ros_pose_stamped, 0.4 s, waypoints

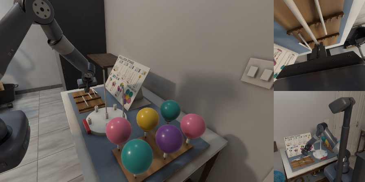R 484 324 916, -1 56 -83, -100 0 1, 6. Base. Camera 321 -549 1340, 50 74 -45, 84 -54 5
pose: {position: {x: 0.4842, y: 0.3236, z: 0.9161}, orientation: {x: -0.677, y: 0.676, z: 0.210, w: 0.201}}
gripper: {position: 0.0056}
base: {forward: 0.0000, left: 0.0000, turn_left: 0.000}

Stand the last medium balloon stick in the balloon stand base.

pose: {position: {x: 0.5186, y: 0.2507, z: 0.9512}, orientation: {x: -0.717, y: 0.692, z: 0.079, w: 0.041}}
gripper: {position: 0.0000}
base: {forward: 0.0002, left: 0.0000, turn_left: 0.001}
